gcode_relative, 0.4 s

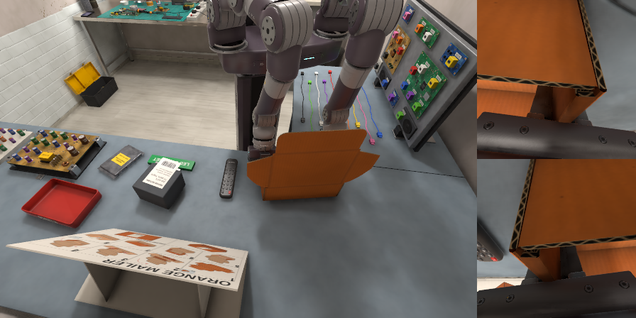R 408 -160 26, 46 -13 -88, 16 99 -6, 16. L 451 85 26, 47 -3 -88, 18 98 7, 16. Base. Camera 837 -334 659, -65 14 -75, 23 97 -2

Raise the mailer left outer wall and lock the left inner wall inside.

T1 G91 G1 X-1.9 Y0.9 Z1.6 A3.5 B-2.9 C-0.8 S14.9
T2 G91 G1 X-1.2 Y-2.3 Z1.1 A-4.2 B-1.1 C1.1 S15.6
